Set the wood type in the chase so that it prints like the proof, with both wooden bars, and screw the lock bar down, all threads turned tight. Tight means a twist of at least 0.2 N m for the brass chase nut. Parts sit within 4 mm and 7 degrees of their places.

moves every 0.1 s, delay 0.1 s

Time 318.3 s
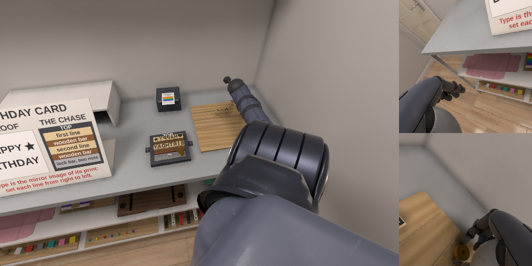C548 R557657422500600500590500544013t515528625i516568625m506543574r490541566l478539559e555610332 L351638249500600500587500451096t515512623i521394624m504394625r487393622l472396602e396583159 E440548

Rt500505500i500496500
Rt500502499i500498499
Rt500506498i500494498m500500498r500500499l501500499
Rt501511496i501490497m500500497r500500497l501500497
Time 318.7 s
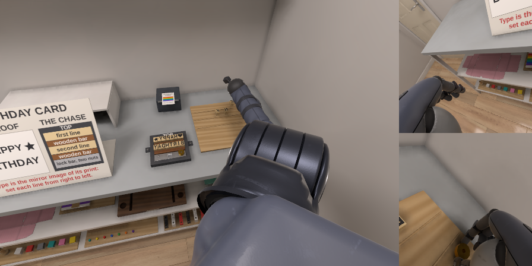C548 R557657422500600500590500544010t515530625i515567625m506543574r490541566l478539559e555610332 L351638249500600500587500451096t515512623i521394624m504394625r487393622l472396602e396583160 E440548

Rt501512496i501489497m500500497
Rt501511497m500500497r500500497l501500497
Rt501510497m500500497r500500497
Rm500500497l500500498
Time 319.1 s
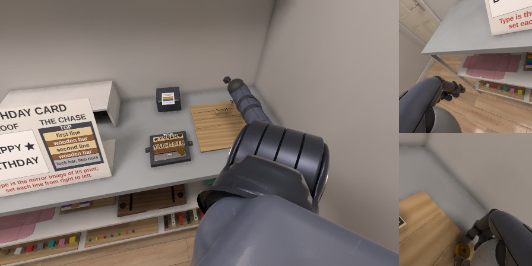C548 R557657422500600500590500544008t515531624i515566625m506543570r491541562l479539556e555610332 L351638249500600500587500451096t515512623i521394624m504394625r487393622l472396602e396583159 E440548

Rm500500497r499500497l500500498
hold
R500496499m500500497r500501497l500501498
R500488499
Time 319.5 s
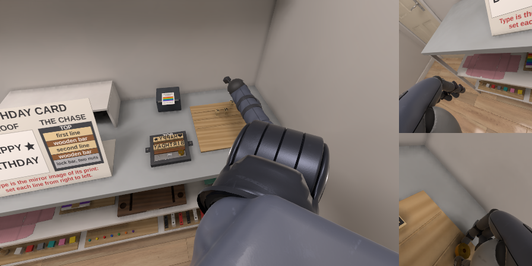C548 R557657422500600500590500544008t515531624i515566625m506543567r490540559l479539554e555610332 L351638249500600500587500451096t515512623i521394624m504394625r487393622l472396602e396583159 E440548

R495482499500496500500m500500497r500501498l500501498
R486479497500490500500e509497497
R476481493500483500500e512500492
R468487490500475500500m500501499r500501499l500501499e514503487
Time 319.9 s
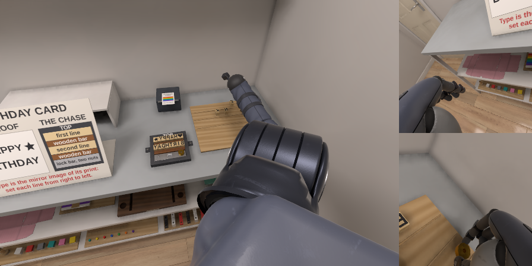C548 R553649421500600500585500553008t515531624i515566625m506543564r490541557l479541551e558610330 L350638249500600500587500451096t515512623i521394624m504394625r487393622l472396602e396584159 E440548

R465493488500470500500e515503484
R466494487500468500500
R468495486500468501500
R469496486500469501500
